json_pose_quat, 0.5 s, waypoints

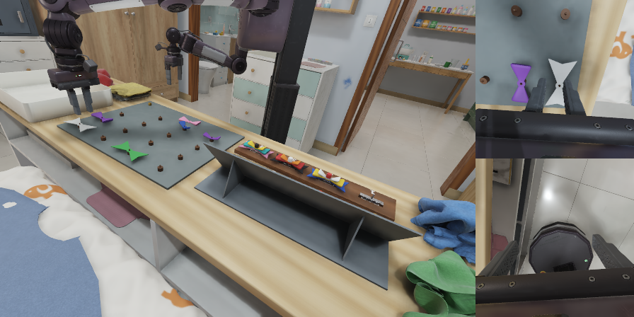R 442 -110 836, 0 0 -100, -26 -96 0, 110. L 612 435 856, -1 0 -100, 57 82 -1, 25. Base. Camera 184 1130 1157, -9 -84 -53, -99 3 12
{"right": {"position": [0.442, -0.110, 0.836], "rotation": [0.001, 0.991, -0.133, -0.001], "gripper": 0.110}, "left": {"position": [0.612, 0.435, 0.856], "rotation": [0.002, -0.301, -0.954, 0.003], "gripper": 0.025}, "base": [0.000, 0.000, 0.000]}

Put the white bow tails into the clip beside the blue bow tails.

{"right": {"position": [0.442, -0.110, 0.835]}, "left": {"position": [0.641, 0.430, 0.858], "rotation": [-0.002, -0.301, -0.954, 0.001]}}
